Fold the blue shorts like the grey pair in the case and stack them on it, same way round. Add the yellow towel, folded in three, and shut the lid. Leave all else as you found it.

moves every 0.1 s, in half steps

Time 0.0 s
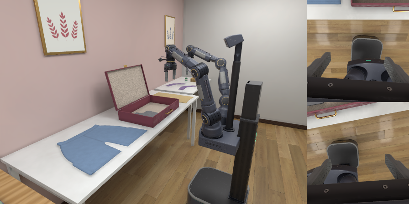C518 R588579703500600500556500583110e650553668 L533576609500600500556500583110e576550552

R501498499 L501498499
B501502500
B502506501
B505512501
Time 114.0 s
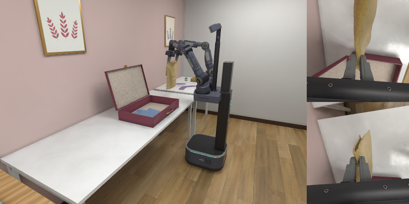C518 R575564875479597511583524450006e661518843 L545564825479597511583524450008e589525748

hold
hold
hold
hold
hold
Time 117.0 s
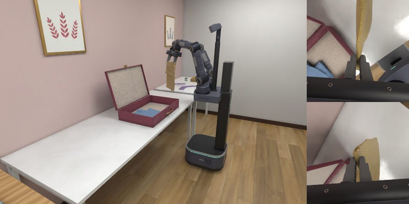C518 R545564858463593504590535526006e643524842 L562564801482598510594515530007e603518724

R471498467507476507500 L520498486504474496500
R469498466508476506500 L520498486504474496500
R468498464508476506500 L520498486504474496500
R468500464508476506500 L520500489504474496500
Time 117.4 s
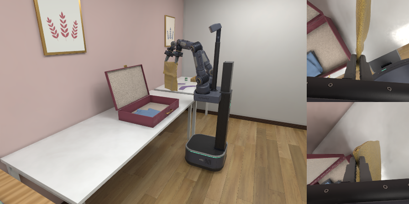C518 R538564850458591502582537544006e639526841 L566564799483598509587511548007e606518721

R472498463508476506500 L519500490504474496500
R474498461508476506500 L517498492504474496500
R475498457511476506500 L517498492504472496500
R475500452511476506500 L516498493504472496500
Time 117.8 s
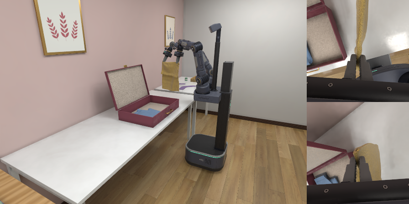C518 R532564843455589500573536558006e635527838 L569564797483598509578507562006e607518719

R472498449510474507500 L514498495504470496500
R472498449511472509500 L516498496504468496500
R474498450513474507500 L514498497504470496500
R477498453511478506500 L514498497503472497500
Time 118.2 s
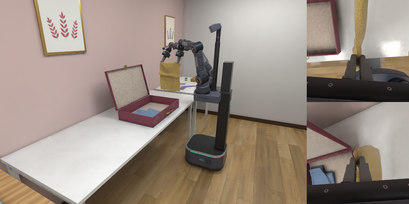C518 R525564831451587498556533576006e631529835 L572564796484598509560502580006e608518718

R479498462508480506500 L511500497503476497500
R486498472507484504500 L508500500503484497500
R495498486504492504500 L507498502501492499500
hold
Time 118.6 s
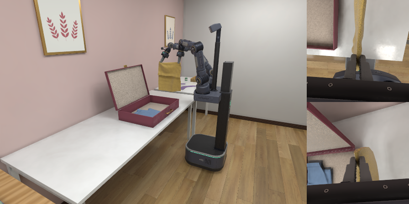C518 R521565824448586497546531583006e629530832 L573564796485599508549500587006e608518718

hold
R503498500
hold
hold
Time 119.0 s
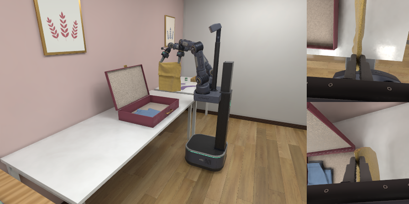C518 R522564824448585497546531583006e629530832 L573564796485599508549500587006e608518718

hold
hold
L504498501
hold
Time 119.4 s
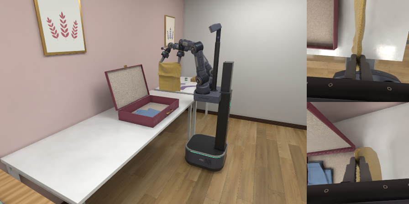C518 R522564824448585497546531583006e629530832 L573564796485599508549500587006e608518718

hold
hold
hold
hold
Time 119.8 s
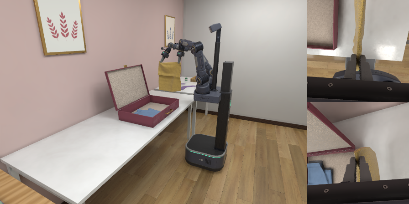C518 R522564824448585497546531583006e629530832 L573564796485599508549500587006e608518718

hold
hold
B500502500
B500511500
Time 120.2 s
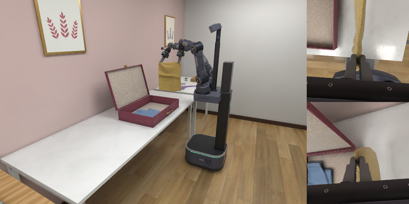C518 R522564824448585497546531583006e629530832 L573564796485599508549500587006e608518718

L503498497 B500523500
B500536500
B500546500
R499498496 B500555499
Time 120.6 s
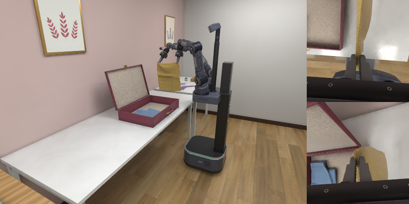C518 R515564812448585497546531583006e622530819 L567564784485599508549500587006e601518705

B501559499
B501565499
B500566500
B500563500
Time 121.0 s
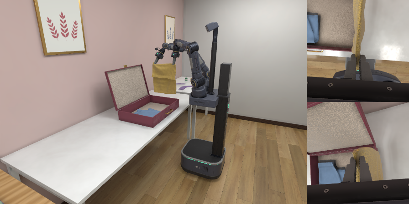C518 R501565789448585497546531583006e609530797 L553564760485599508549500587006e588518683

B500561499
B500553499
B500546500
B500536500
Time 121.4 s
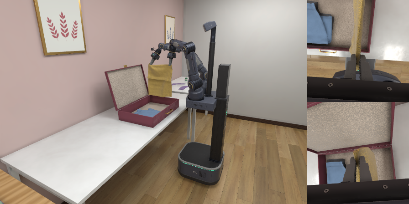C518 R490564768448585497547531583006e598530776 L542564740485599508549500587006e577518662

B500524500
B500511500
hold
hold
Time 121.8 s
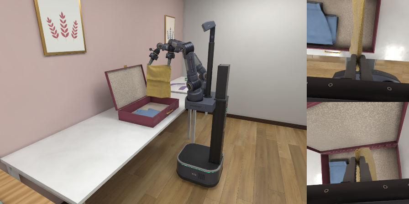C518 R487564763448585497547531583006e595530771 L539564734485599508549500587006e574517657

hold
hold
hold
hold
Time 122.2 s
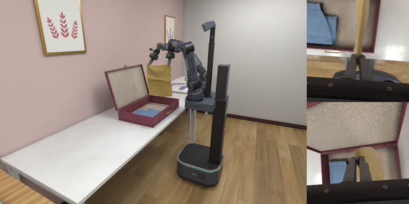C518 R487564763448585497547531583006e595530770 L539564734485599508549500587006e574518657

hold
hold
hold
hold
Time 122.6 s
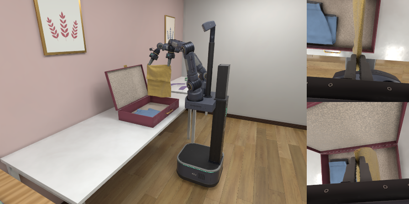C518 R487564763448585497547531583006e595530771 L539564735485599508549500587006e574518657

hold
hold
hold
hold
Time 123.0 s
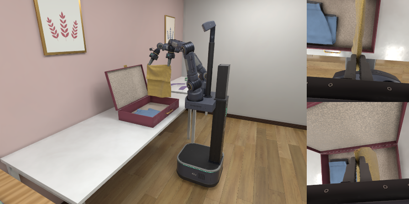C518 R487564763448585497547531583006e595530771 L539564735485599508549500587006e574518657

hold
hold
hold
hold
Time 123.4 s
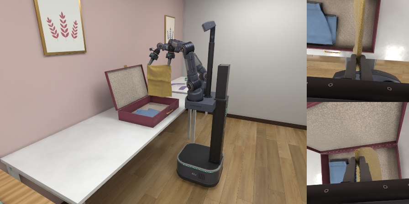C518 R487564763448585497547531583006e595530771 L539564735485599508549500587006e574518657

hold
hold
hold
hold
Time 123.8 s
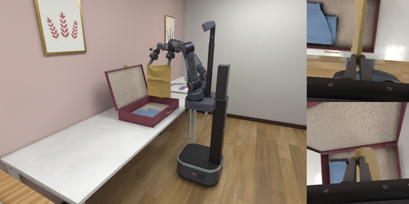C518 R487564763448585497547531583006e595530771 L539564735485599508549500587006e574518657

hold
hold
hold
hold
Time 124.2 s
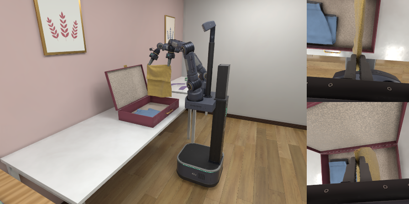C518 R487564763448585497547531583006e595530771 L539564735485599508549500587006e574518657

hold
hold
hold
hold
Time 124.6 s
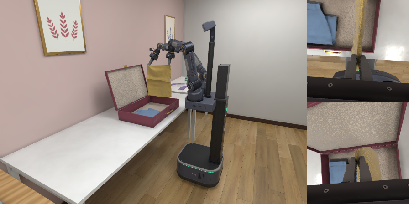C518 R487564763448585497547531583006e595530771 L539564735485599508549500587006e574518657

hold
hold
hold
hold
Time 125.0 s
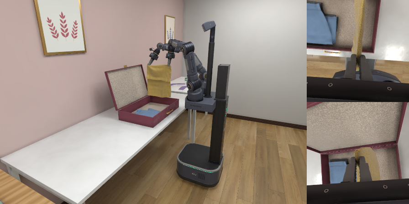C518 R487564763448585497547531583006e595530771 L539564735485599508549500587006e574518657

hold
hold
hold
hold
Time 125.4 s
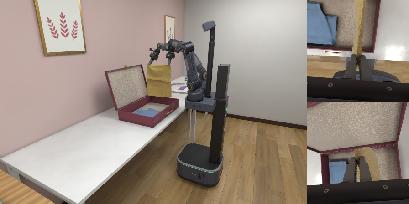C518 R487564763448585497547531583006e595530771 L539564735485599508549500587006e574518657

hold
hold
hold
hold
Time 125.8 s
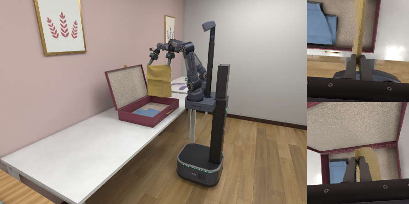C518 R487564763448585497547531583006e595530771 L539564735485599508549500587006e574518657

hold
hold
hold
hold
hold
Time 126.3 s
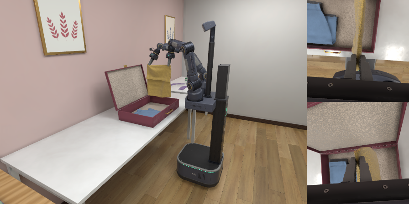C518 R487564763448585497547531583006e595530771 L539564735485599508549500587006e574518657

hold
hold
hold
R501500499 L501500499
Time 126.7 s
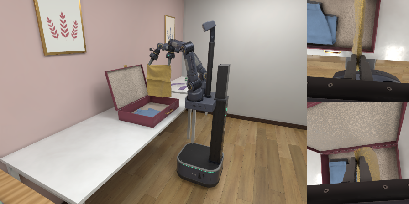C518 R487564763448585497547531583006e595530771 L539564735485599508549500587006e574518657

R497504491 L497504491
R492510483499500501500 L492510483
R488514476 L488514476
R485516473497500503500 L486516472
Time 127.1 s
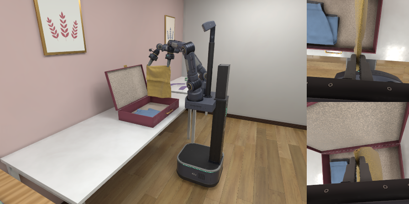C518 R485567760448585497546532583006e593531769 L537566732485599508549500587006e575518654

R483518471 L483520469
R483520469497498503500 L483520469
R482524470 L483522469
R483522471497500503500 L483522471500498500500
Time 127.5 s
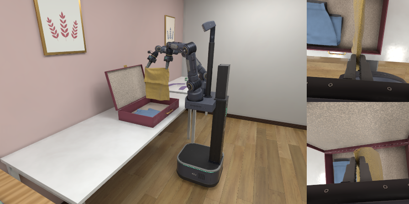C518 R482571754447584495545534582006e590533767 L533571726485599508549500587006e577518650

R486522474 L485522473
R488522476497500503500 L488522476
R490524479 L490524479
R492524480 L493524482
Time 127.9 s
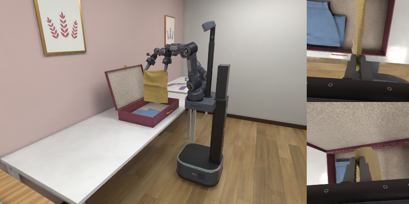C518 R478577748446584493545536581006e587535764 L529577719485599508549500587006e579519647

R493524484497500500500 L495524483
R493526484 L493526482
R495528486 L493526484
R496526487499498501500 L496526487
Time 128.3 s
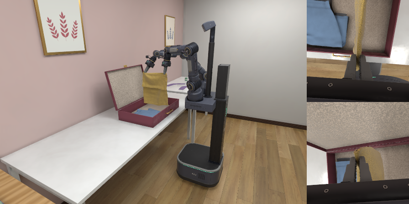C518 R476583744446584492545537581006e585537763 L527583716485599508549500587006e580519646

R497524491 L499524490
R499524496499500499500 L500524494
R501522499499500499500 L503522497
R503520500 L503520500
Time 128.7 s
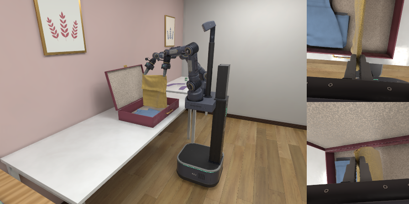C518 R475588743447584491545537581006e584538763 L526588714485599508549500587006e580519646

R504518501 L506518503
R506518503500500500500 L506518503
R504518504499498499500 L506520503
R506520506499498499500 L506522506
